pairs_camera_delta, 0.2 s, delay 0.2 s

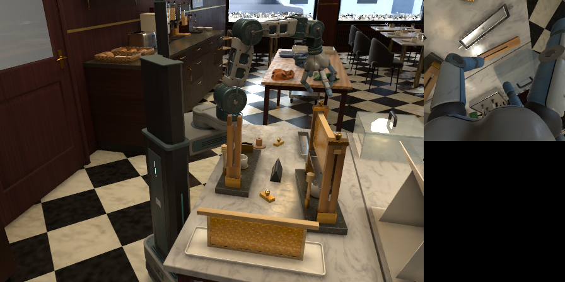R 481 -241 1485, 28 83 49, 96 -27 -8, 64, tips 0 -41 158, 124 0 138, 0 41 157, -124 0 138. Base. Camera 712, -1 -91 -41

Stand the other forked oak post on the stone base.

position x=+41 y=+80 z=+26 rotation rx=+1.8 ry=+8.8 rz=+1.7 grip=-1 thumb thumb_x=+0 thumb_y=+0 thumb_z=+0 index index_x=+0 index_y=+0 index_z=+0 middle middle_x=+0 middle_y=+0 middle_z=+0 ring ring_x=+0 ring_y=+0 ring_z=+0 | base forward=+0 left=+0 turn_left=+0.0
